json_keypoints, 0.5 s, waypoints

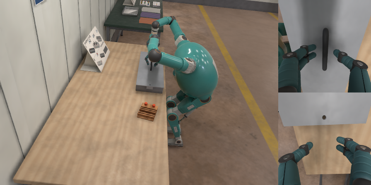R 363 -275 116, 0 0 -100, 100 2 0, 60, tips 0 -39 145, 12 38 146, -12 38 146. L 361 76 122, -1 -1 -100, 100 -2 -1, 43, tips 0 31 145, 12 -29 146, -12 -29 147. Base. Camera 417 1869 1087, 1 -81 -58, -99 -8 8
{"right": {"points": [362.9, -275.3, 235.9, 323.5, -276.1, 115.8, 403.1, -274.3, 116.0], "thumb": [0.0, -38.9, 145.3], "index": [11.5, 37.8, 146.4], "middle": [-11.5, 37.9, 146.3]}, "left": {"points": [362.0, 76.6, 242.2, 393.1, 75.3, 122.0, 329.8, 76.6, 122.3], "thumb": [0.0, 31.1, 145.0], "index": [11.5, -29.2, 146.5], "middle": [-11.5, -29.4, 146.5]}, "base": [0.0, 0.0, 0.000]}

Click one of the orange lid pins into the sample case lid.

{"right": {"points": [361.4, -281.4, 239.1, 321.2, -282.2, 119.0, 402.3, -280.3, 119.3], "thumb": [0.0, -40.2, 145.1], "index": [11.5, 38.1, 146.4], "middle": [-11.5, 38.2, 146.3]}, "left": {"points": [362.4, 77.8, 264.2, 394.6, 76.1, 144.0, 329.2, 78.0, 144.3], "thumb": [0.0, 32.7, 144.9], "index": [11.5, -30.6, 146.4], "middle": [-11.5, -30.8, 146.4]}, "base": [-0.1, 0.0, 0.000]}
